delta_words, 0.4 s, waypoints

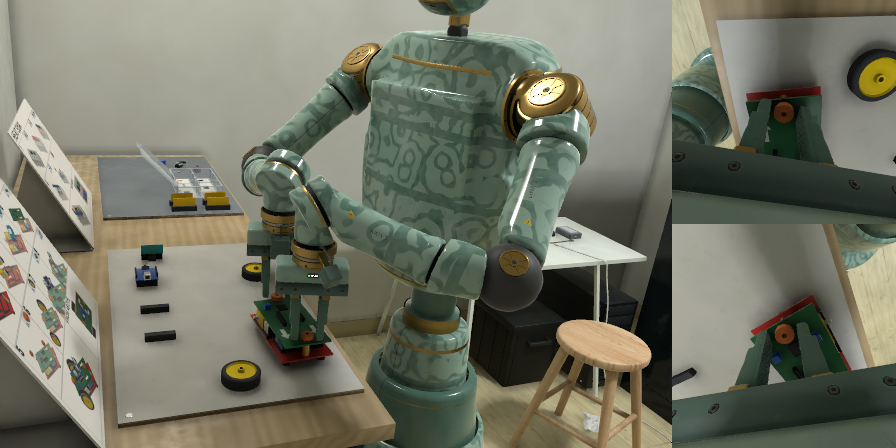R -63 485 1006, 1 100 1, 99 -1 10, 29. L -3 491 877, 0 100 -1, -99 0 -10, 29. Base. Camera 1410, 3 33 94, 100 -9 0

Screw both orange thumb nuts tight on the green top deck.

R left 1 near 1 ccw 56 tipright 1 L up 1 near 1 ccw 56 B500500500
